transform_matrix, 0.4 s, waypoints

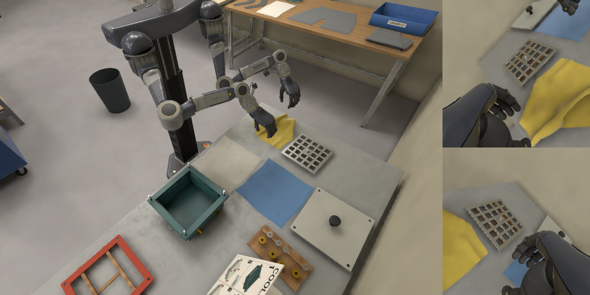R 578 28 140, 4 1 -100, 96 29 4, 45, tips 14 16 124, 21 77 125, 4 77 125, -13 77 122, -28 79 109. L 530 288 115, 0 -1 -100, -97 25 0, 45, tips 15 -16 124, 21 -77 125, 4 -77 125, -13 -77 122, -28 -79 109. Base. Camera 976 -631 916, -47 44 -76, 73 68 -5
right matrix: -0.288 0.957 0.039 0.578 0.957 0.288 0.011 0.028 0.000 0.040 -0.999 0.140; gripper: 0.045; thumb: 0.014 0.016 0.124; index: 0.021 0.077 0.125; middle: 0.004 0.077 0.125; ring: -0.013 0.077 0.122; little: -0.028 0.079 0.109
left matrix: -0.251 -0.968 0.002 0.530 -0.968 0.251 -0.005 0.288 0.005 -0.004 -1.000 0.115; gripper: 0.045; thumb: 0.015 -0.016 0.124; index: 0.021 -0.077 0.125; middle: 0.004 -0.077 0.125; ring: -0.013 -0.077 0.122; little: -0.028 -0.079 0.109
base: 0.000 0.000 0.000

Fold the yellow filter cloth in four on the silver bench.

right matrix: -0.342 0.940 0.005 0.582 0.940 0.342 0.003 0.026 0.001 0.006 -1.000 0.140; gripper: 0.046; middle: 0.004 0.077 0.126; little: -0.028 0.080 0.109
left matrix: -0.252 -0.968 0.000 0.522 -0.968 0.252 -0.006 0.280 0.006 -0.001 -1.000 0.139; thumb: 0.015 -0.017 0.124; index: 0.021 -0.076 0.126; middle: 0.004 -0.076 0.126; little: -0.028 -0.080 0.109
